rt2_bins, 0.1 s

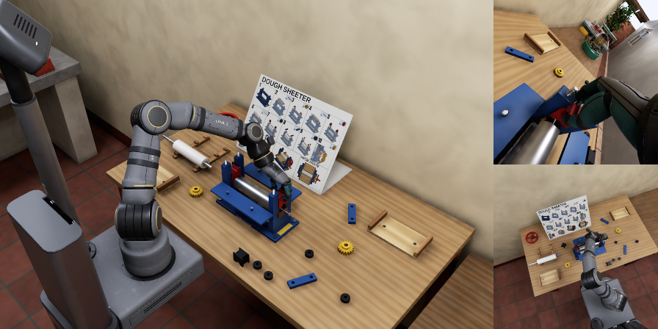R 491 -107 953, 4 -2 -100, -2 -100 2, 24, tips 12 19 104, 17 55 106, 4 56 105. Base. Camera -375 -853 2015, 54 55 -64, 70 -71 -3

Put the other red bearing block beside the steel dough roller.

0 128 128 124 128 128 128 225 128 128 128 128 128 128 128 128 128 128 128 128
